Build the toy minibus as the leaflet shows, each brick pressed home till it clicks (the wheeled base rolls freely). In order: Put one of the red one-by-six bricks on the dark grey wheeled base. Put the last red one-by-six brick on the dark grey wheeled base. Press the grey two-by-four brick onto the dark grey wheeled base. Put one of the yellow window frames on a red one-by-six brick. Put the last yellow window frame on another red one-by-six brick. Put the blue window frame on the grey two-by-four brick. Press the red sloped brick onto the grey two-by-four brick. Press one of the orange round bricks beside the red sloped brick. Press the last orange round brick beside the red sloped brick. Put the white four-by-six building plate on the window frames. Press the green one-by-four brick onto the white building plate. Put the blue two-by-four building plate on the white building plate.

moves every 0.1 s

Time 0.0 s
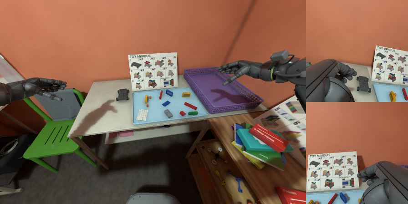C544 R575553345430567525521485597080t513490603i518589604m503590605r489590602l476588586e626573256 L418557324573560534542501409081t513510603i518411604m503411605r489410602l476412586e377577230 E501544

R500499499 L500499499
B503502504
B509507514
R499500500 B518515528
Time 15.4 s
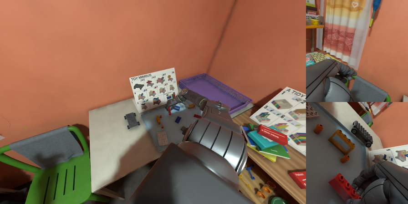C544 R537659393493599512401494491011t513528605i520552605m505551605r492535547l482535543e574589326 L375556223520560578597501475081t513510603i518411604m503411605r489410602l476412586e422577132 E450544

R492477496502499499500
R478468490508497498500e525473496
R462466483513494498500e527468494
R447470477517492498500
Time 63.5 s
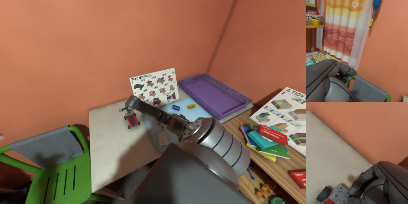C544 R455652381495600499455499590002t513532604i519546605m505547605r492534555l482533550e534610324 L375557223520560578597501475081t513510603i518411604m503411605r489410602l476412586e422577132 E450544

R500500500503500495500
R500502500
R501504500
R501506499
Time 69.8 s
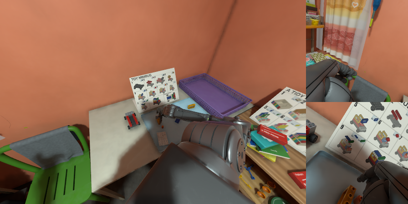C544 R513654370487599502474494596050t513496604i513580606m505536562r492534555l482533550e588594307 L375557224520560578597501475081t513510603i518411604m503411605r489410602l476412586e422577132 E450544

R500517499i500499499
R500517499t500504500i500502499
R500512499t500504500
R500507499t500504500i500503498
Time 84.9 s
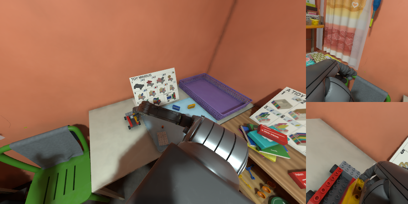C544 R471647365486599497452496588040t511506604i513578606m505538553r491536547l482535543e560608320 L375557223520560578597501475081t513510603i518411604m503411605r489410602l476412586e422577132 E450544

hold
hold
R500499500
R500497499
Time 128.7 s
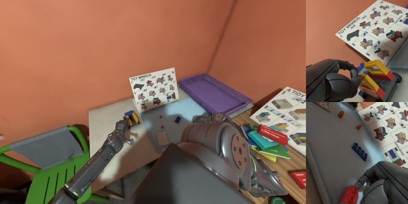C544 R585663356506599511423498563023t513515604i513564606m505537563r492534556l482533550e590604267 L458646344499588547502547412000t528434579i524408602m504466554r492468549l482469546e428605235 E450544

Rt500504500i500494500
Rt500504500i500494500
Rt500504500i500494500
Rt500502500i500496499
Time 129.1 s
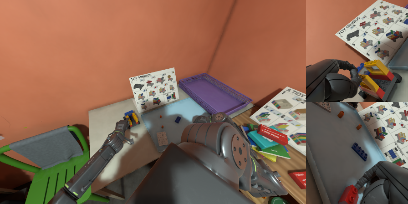C544 R585663356506599511423498563017t513518605i513559606m505537563r492534556l482533550e590604267 L458646344499588547502547412000t528434579i524408602m504466554r492468549l482469546e428605235 E450544

Rt500507499i501492498m500500498r500500498l500500499
Rt501512497i502488496m500500497l501500498
Rr500500497
R500497499t501514497i502488497m500500497l501501498
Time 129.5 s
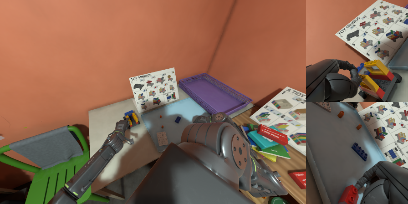C544 R585663356507599511423498563016t513518604i513557605m505537560r492534553l482533548e590604267 L458646344499588547502547412000t528434579i524408602m504466554r492468549l482469546e428605235 E450544

R500495499i501488497m500500497r500500498l501500498
R500491498r500500498
R500489498m500500497r500500498l500500498
R500489498
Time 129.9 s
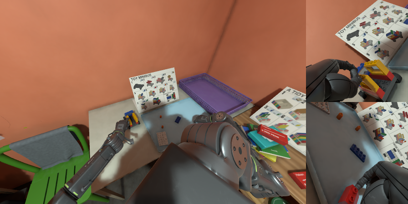C544 R585660356507599511423498563016t513519604i513558605m505537556r492534551l483533546e591604266 L458646344499588547502547412000t528434579i524408602m504466554r492468549l482469546e428605235 E450544

R500491499t501513497m500500497r500500498l500500498
hold
hold
R500498499m500501498r500501498l500501498
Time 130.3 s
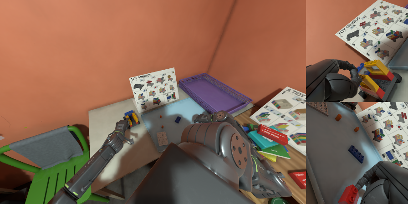C544 R585659356507599511423498563016t513519604i513558605m505537554r492534549l483533545e591603266 L458646344499588547502547412000t528434579i524408602m504466554r492468549l482469546e428605235 E450544

hold
hold
R500489499 L501501499500499500500
R500480499i502487497r499501499l500501500 L501503499500498500500
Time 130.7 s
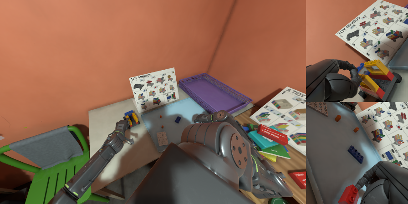C544 R585657356507599511423498563016t513519604i513558605m505538553r492535548l482534543e592603266 L458647344499588547502547412000t528434579i524408602m504466554r492468549l482469546e428605235 E450544

R499470499 L501505500500497500500
R498464499500499500500 L501506500500497500500
R490455501501497500500 L501506500500497500500
R479448503502494499500 L501506499
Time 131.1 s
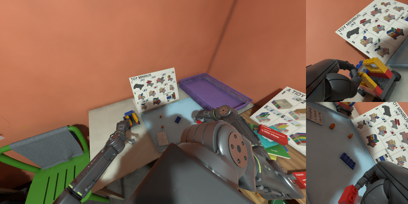C544 R583646356507599512422498562016t513519604i513558605m505538553r491536547l482535543e594599265 L459649344497588547505547412000t528434579i524408602m504466554r492468549l482469546e431607235 E450544

R463446505504490498500 L501506499
R451450507505487497500 L500506499
R440458508507484497500 L500506500
R435465510508482497500 L500505500
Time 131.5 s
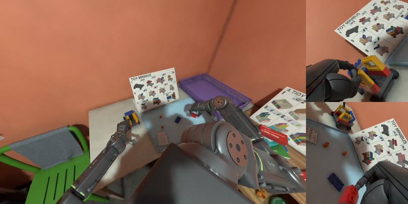C544 R568631359508598519414498550016t513519604i513558605m505538553r491536547l482535543e597595268 L459651345497588547506547412000t528434579i524407602m504466554r492468549l482469546e432608235 E450544

R431472510508481498500 L500504499
R429477511508480499500
R428481511508479500500 Li500503501
R427484512508479501500
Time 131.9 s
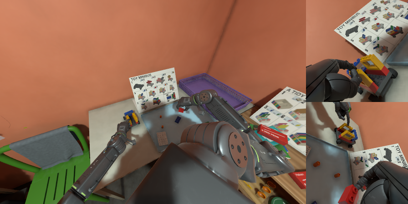C544 R546623363505596528405496530016t513519604i513558605m505538553r491536547l482535543e597595278 L459651345497588547506547412000t528434579i524405601m504466554r492468549l482469546e433609235 E450544

R427487512507479501500 Li501505502
R426489512507479502500 Li501506502
R426492512505479502500
R426494513504479502500 Li500506502
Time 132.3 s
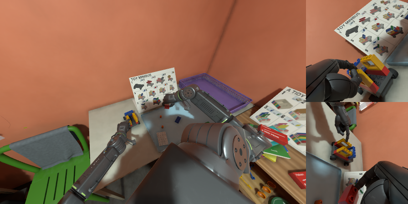C544 R522620367497594534400494508016t513519604i513558605m505538553r491536547l482535543e594594294 L459651345497588547506547412000t528434579i525406601m504466554r492468549l482469546e433609235 E450544

R426497513502479501500 Li500506502
R425499514501479500500 Li499506502
R425501513499480499500
R426503514497481498500 Li499507503
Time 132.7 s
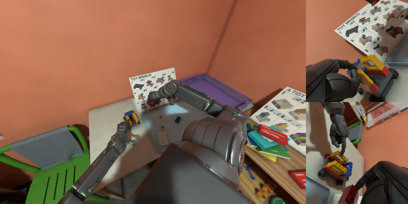C544 R498621371490594533401494485016t513519604i513558605m505538553r491536547l482535543e585588316 L459651344497588547506547412000t528434579i525407601m504466554r492468549l482469546e433609235 E450544

R434505515495483497500e449479558
R441507516494485496500e440502543
R441509515493485496500e426524532
R434513514492483495500e412528527
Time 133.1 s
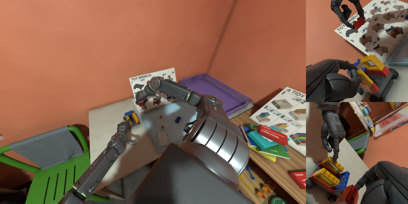C544 R479624376489597523405497469016t513519604i513558605m505538553r491536547l482535543e568586332 L459651344497588547506547412000t528434579i524407602m504466554r492468549l482469546e433609235 E450544

R429518512491482494500e404518526 Li499507502
R428525511491481493500e401502523
R438530509493483493500e412491517 Li499507502
R454535506496488495500e429490510
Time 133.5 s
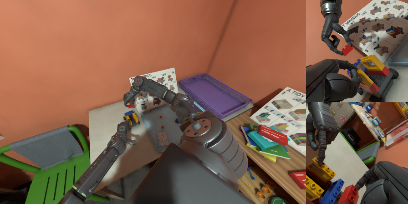C544 R458633379493599511413499451016t513519604i513558605m505538553r491536547l482535543e539589339 L459651344497588547506547412000t528434579i525407602m504466554r492468549l482469546e434609234 E450544

R472536504499493497500e451496502
R486536502e468503497 Li499508503
R494533500501498500500
R498529499
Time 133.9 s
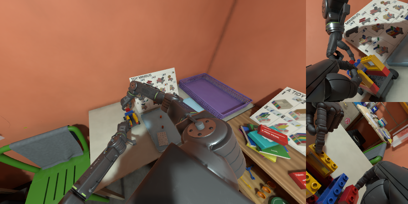C544 R453644380494599510415500447016t513519604i513558605m505538553r491536547l482535543e526589339 L459651344497588547505547412000t528434579i524407602m504466554r492468549l482469546e434609234 E450544

R500522499
R500513499
hold
Li498508502
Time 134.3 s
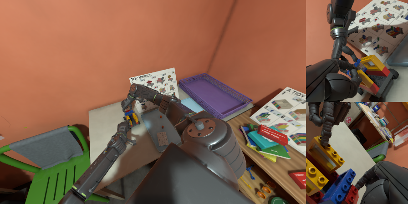C544 R453649380494599510415501447016t513519604i513558605m505538553r491536547l482535543e524591338 L459651344497588547505548412000t528434579i525407602m504466554r492468549l482469546e434609234 E450544

hold
hold
hold
hold
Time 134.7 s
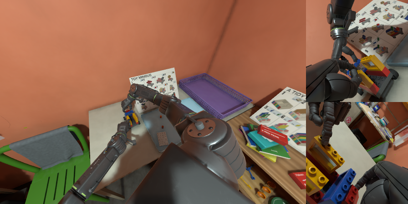C544 R453649380494599510415501447016t513519604i513558605m505538553r491536547l482535543e523591338 L459651344497588547505548412000t528434579i524408602m504466554r492468549l482469546e434609234 E450544

R501500497499501500500
R502501496498501501500
R503501495 Li499508503
hold
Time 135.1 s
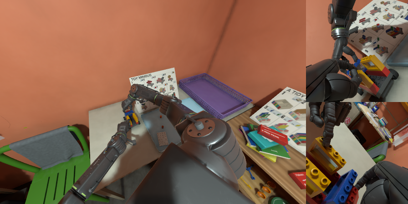C544 R454649380494599509415499448016t513519604i513558605m505538553r491536547l482535543e524591338 L459651344497588547505548412000t528434579i524408602m504466554r492468549l482469546e434609234 E450544

R502501496499500501500
R501503497
R501504498 L499502499
hold
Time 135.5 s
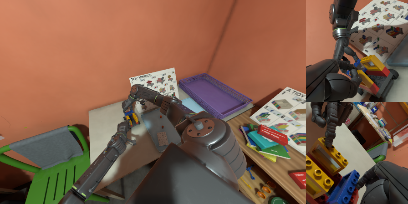C544 R454650379493599508415498448016t513519604i513558605m505538553r491536547l482535543e525592337 L459651344497588547505548412000t528434579i524408602m504466554r492468549l482469546e434609235 E450544

R500502498
hold
R500500498
hold
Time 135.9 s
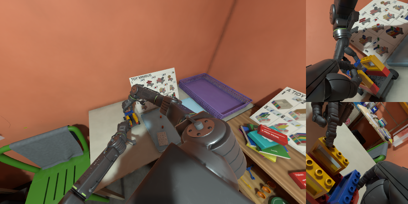C544 R454651379493599508415498448016t513518604i513557605m505538553r491536547l482535543e524592337 L459651344497588548505548412000t528434579i524408602m504466554r492468549l482469546e434609235 E450544

hold
hold
R500497499
R500495499
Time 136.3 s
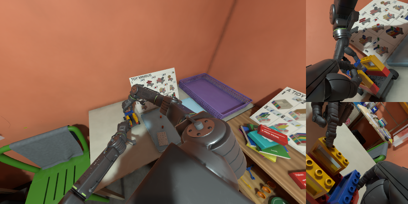C544 R454650379493599508415498448016t513518604i513558605m505538553r491536547l482535543e525592337 L459651344497588548505548412000t528434579i524408602m504466554r492468549l482469546e434609235 E450544

R501495499499500499500
R501495499498500499500
R501498499
R501500499
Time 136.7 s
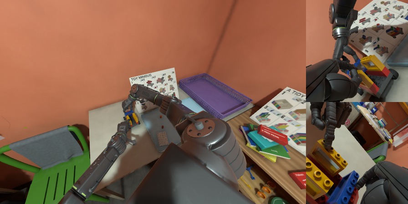C544 R454650379494600506415498448016t513518604i513558605m505538553r491536547l482535543e524591338 L459651344497588548505548412000t528434579i524408602m504466554r492468549l482469546e434609235 E450544

R500502499
R501502499
hold
hold
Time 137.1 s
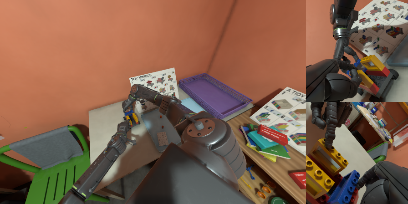C544 R454650379494600506415498448016t513519604i513558605m505538553r491536547l482535543e524592338 L459651344497588548505548412000t528434579i524408602m504466554r492468549l482469546e434609235 E450544

Li498509502
hold
hold
hold
R500502499t501520495i502481494m500500501
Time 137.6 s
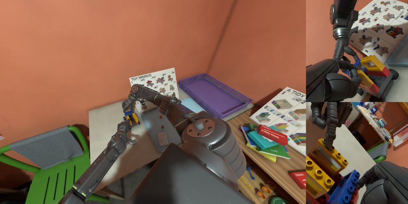C544 R454650379494600506415498448016t513519604i513558605m505538553r491536547l482535543e524592338 L459651345497588548505548412000t528434579i524408602m504466554r492468549l482469546e434609235 E450544

R500505498t502526491i504474490 Li499510503
R500507498t502527491
R500508498i505473490
R500510498m500500499
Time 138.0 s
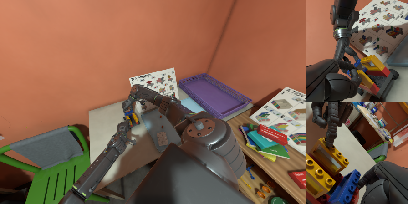C544 R454651379494600506415498448015t513519604i512557605m505538553r491536547l482535543e523592338 L459651345497588548505548412000t528434579i524408602m504466554r492468549l482469546e433609235 E450544

R500511499
hold
hold
R500508499
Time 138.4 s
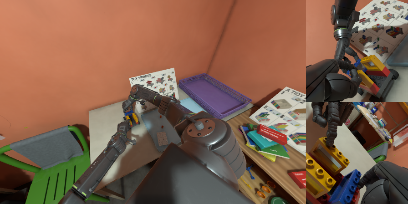C543 R454651380493600506415498448015t513519604i512557605m505538552r491536547l482535543e522592338 L459651345497588547505548412000t528434579i524408602m504466554r492468549l482469546e433609236 E450544

R500506499
R500505499
R500504499
R500504499
